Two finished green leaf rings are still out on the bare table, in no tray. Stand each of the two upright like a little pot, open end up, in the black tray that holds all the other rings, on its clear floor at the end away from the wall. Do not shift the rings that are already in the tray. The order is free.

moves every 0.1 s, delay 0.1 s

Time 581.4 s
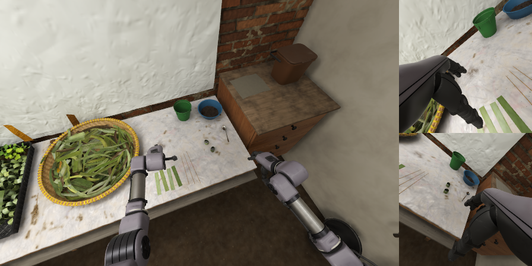C558 R570689319500600500465500594096t515488623i526605624m505606625r484606622l460602603e609644221 L449710341499600500535500406096t515512623i526395624m505394625r484394622l460398603e454636240 E480557

hold
E510501
E536503
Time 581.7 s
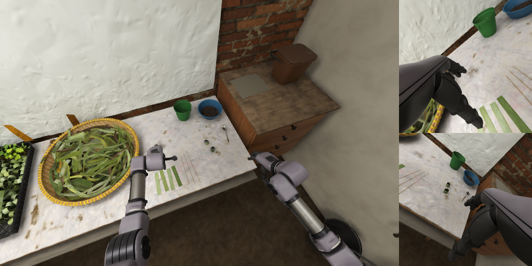C558 R570689319500600500466500594096t515488623i526605624m505606625r484606622l460602603e609644221 L449710341499600500535500406096t515512623i526395624m505394625r484394622l460398603e454636240 E480557

E569507
E596509
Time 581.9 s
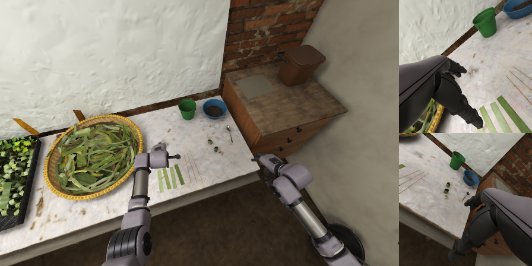C558 R576689314500600500472500596096t515488623i526605624m505606625r484606622l460602603e608644213 L457710344499600500528500404096t515512623i526395624m505394625r484394622l460398603e455635243 E484558

E605510
E592509
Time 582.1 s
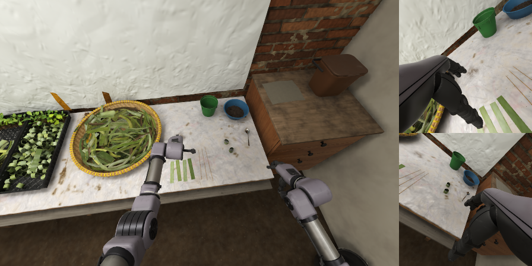C559 R592689297500600500493500600096t515488623i526605624m505606625r484606622l460602603e603644192 L481710351499600500508500400096t515512623i526395624m505394625r484394622l460398603e459635253 E496559

E560506
hold
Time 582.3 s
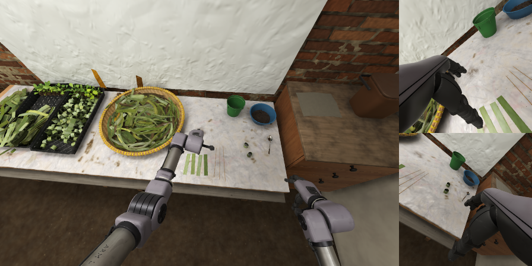C560 R603688278500600500513500599096t515488623i526605624m505606625r484606622l460602603e593643173 L505709353499600500488500401096t515512623i526395624m505394625r484394622l460398603e464635261 E508560

hold
hold
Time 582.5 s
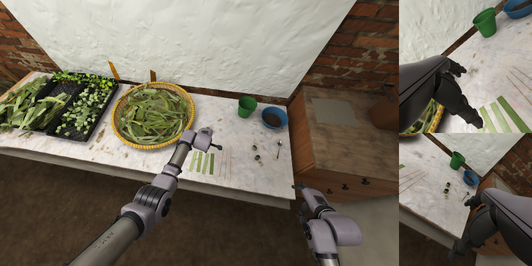C561 R606688272500600500519500598096t515488623i526605624m505606625r484606622l460602603e589643167 L513709353499600500482500402096t515512623i526395624m505394625r484394622l460398603e466635263 E511560

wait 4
Lr500502500
Lr502520501l502508504
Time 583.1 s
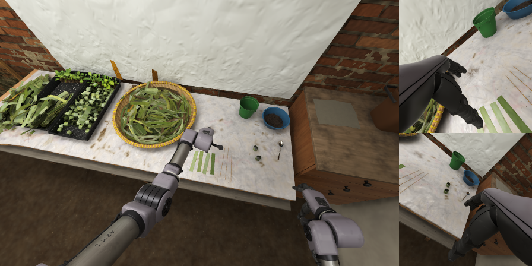C561 R606688271500600500519500598096t515488623i526605624m505606625r484606622l460602603e589643167 L514709353499600500481500402096t515512623i526395624m505394625r484394622l460398603e466635263 E511560

Lr504552487l508536505
Lr505561457l512560485
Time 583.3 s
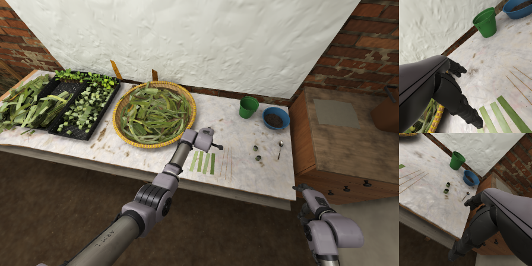C561 R606688271500600500519500598096t515488623i526605624m505606625r484606622l460602603e589643167 L514709353499600500481500402096t515512623i526395624m505394625r485407623l461403606e466635263 E511560

Lr503541447l510552457
Lr500513461l505526455
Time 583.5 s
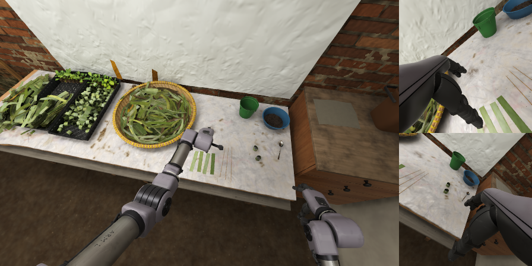C561 R606688271500600500519500598096t515488623i526605624m505606625r484606622l460602603e589643167 L514709353499600500481500402096t515512623i526395624m505394625r489456593l471450599e466635263 E511560

hold
Lr500500495l500499491
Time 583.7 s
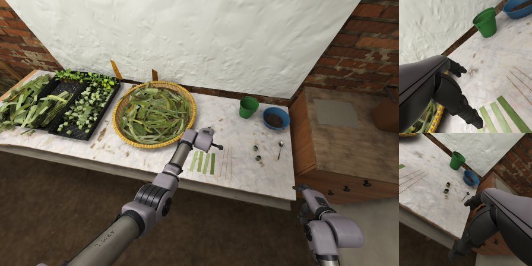C561 R606688271500600500519500598096t515488623i526605624m505606625r484606622l460602603e589643167 L514709353499600500481500402096t515512623i526395624m505394625r489460569l473463566e466635263 E511560

Ll500499496
Rr500499500
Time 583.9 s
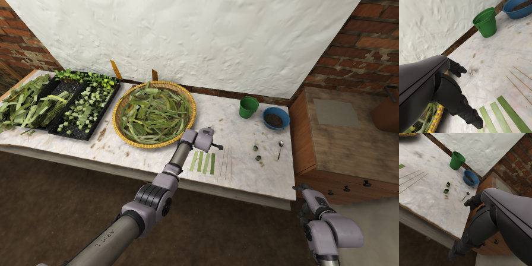C561 R606688271500600500519500598096t515488623i526605624m505606625r484606622l460602603e589643167 L514709353499600500481500402096t515512623i526395624m505394625r489460566l473463561e466635263 E511560

Rr502480500l502492504
Rr504448487l508464505
Rr505438457l512440485
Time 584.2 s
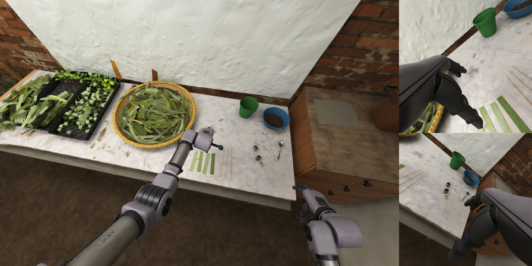C561 R606688271500600500519500598096t515488623i526605624m505606625r484601622l461600604e589643167 L514709353499600500481500402096t515512623i526395624m505394625r489460566l473462560e466635263 E511560

Rr503459448l510448457
Rr500487462l505474455
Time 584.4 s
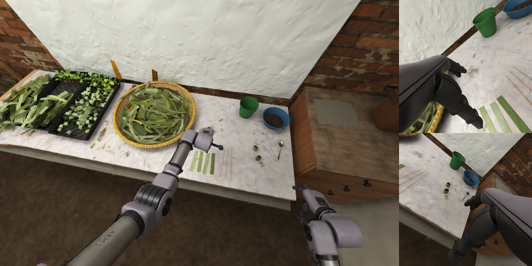C561 R606688271500600500519500598096t515488623i526605624m505606625r488553606l469563607e589643167 L514709353499600500481500402096t515512623i526395624m505394625r489460566l473462560e466635263 E511560

Rr500499484
Rr500500495l500501491
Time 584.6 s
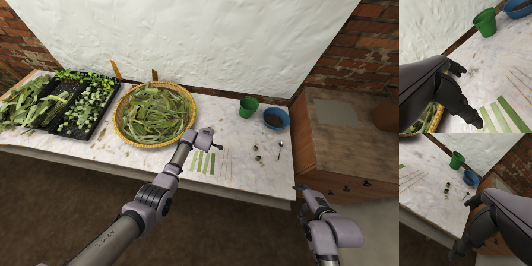C561 R606688271500600500519500598096t515488623i526605624m505606625r489540572l473536570e589643167 L514709353499600500481500402096t515512623i526395624m505394625r489460566l473462560e466635263 E511560

R500500501t500501501i500499501m500498500l500501496 L500499501t500498501i500501501m500502500
R500499504t500505501i500495501m500495500 L499495507504499500500t500495501i500505501m500505500
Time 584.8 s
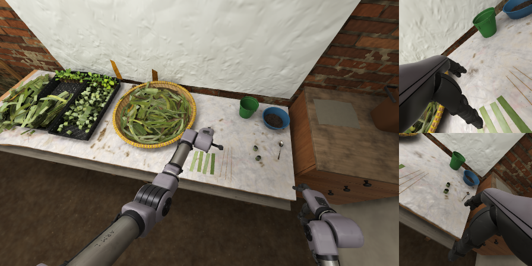C561 R606688271500600500519500598096t515488623i526605624m505606625r489540567l473537562e589643167 L514709353499600500481500402096t515512623i526395624m505394625r489460566l473462560e466635263 E511560

R500499508499499500500t500508501i499492501m500492500 L497490515508498499500t500492501i499508501m500508500
R500499511499498500500t500510501i499491500m500490500 L495483523512497499500t500491501i499509500m500510500
